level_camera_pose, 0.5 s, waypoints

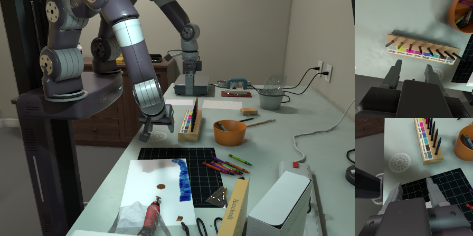R -56 345 867, 10 70 70, 99 0 -14, 60. L 49 286 1130, 1 100 0, -13 0 -99, 58. Base. Camera 442, 0 34 94, 100 1 0
R486586467510570570599500486060 L512572532501600500487500401058 B500500500

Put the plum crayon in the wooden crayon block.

R484583463509570571599501487060 L509568536500600501487501401060
